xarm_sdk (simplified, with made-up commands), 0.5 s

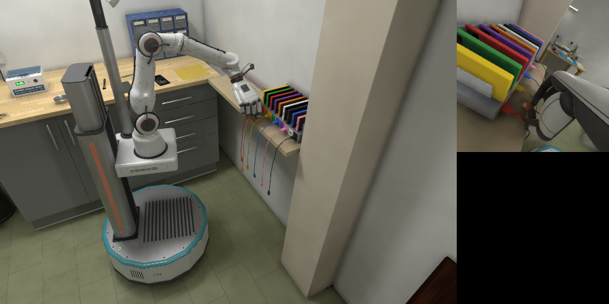R 596 19 918, 16 1 -99, 30 -95 4, 1, tips 25 51 155, 26 81 157, 9 64 89, -14 61 79, -31 59 72. Base. Camera 241 -1273 1728, 13 78 -61, 98 -18 -1
arm.set_servo_cartesian([596.0, 19.3, 917.7, 177.7, -8.8, 18.0])
arm.set_gripper_position(7)
arm.move_thumb(25.3, 50.5, 155.2)
arm.move_index(25.7, 81.5, 157.2)
arm.move_middle(9.4, 64.5, 88.6)
arm.move_ring(-14.0, 61.1, 79.3)
arm.move_little(-31.1, 59.3, 71.8)
base.move(0.0, 0.0, 0.0)

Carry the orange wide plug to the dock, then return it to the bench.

arm.set_servo_cartesian([616.7, 25.4, 929.5, 178.3, -9.7, 17.4])
arm.set_gripper_position(0)
arm.move_thumb(26.3, 63.5, 149.0)
arm.move_index(27.6, 70.0, 150.9)
arm.move_middle(9.4, 64.5, 88.5)
arm.move_ring(-14.2, 61.0, 79.3)
arm.move_little(-30.4, 59.0, 72.5)
base.move(0.0, -0.2, 0.0)
